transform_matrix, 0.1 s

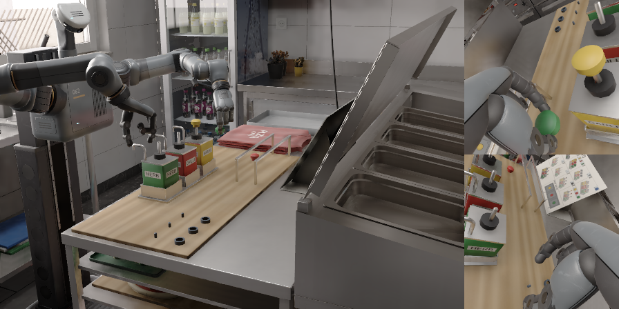R 547 -288 241, -1 -3 -100, 59 81 -3, 28, tips 16 16 124, 26 77 125, 6 44 75, -13 40 67. L 573 163 165, 0 0 -100, -64 77 0, 16, tips 16 -23 123, 25 -68 125, 6 -45 63, -14 -43 56. Base. Camera 1389 -1451 649, -41 86 -31, 90 43 -2
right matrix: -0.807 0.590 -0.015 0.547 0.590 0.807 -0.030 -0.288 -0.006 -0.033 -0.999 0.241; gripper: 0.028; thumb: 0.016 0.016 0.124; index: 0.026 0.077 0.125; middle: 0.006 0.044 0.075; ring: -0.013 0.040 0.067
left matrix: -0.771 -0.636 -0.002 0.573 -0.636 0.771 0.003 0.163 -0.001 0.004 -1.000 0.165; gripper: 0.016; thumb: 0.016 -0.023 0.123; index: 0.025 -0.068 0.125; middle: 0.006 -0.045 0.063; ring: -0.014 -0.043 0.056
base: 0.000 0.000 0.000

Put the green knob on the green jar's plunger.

right matrix: -0.807 0.590 -0.014 0.547 0.590 0.807 -0.030 -0.288 -0.006 -0.032 -0.999 0.241; thumb: 0.017 0.016 0.124; middle: 0.006 0.044 0.074
left matrix: -0.772 -0.636 -0.004 0.567 -0.636 0.772 0.002 0.134 0.002 0.004 -1.000 0.206; gripper: 0.001; thumb: 0.018 -0.033 0.122; index: 0.024 -0.058 0.122; middle: 0.006 -0.045 0.064; ring: -0.013 -0.043 0.056
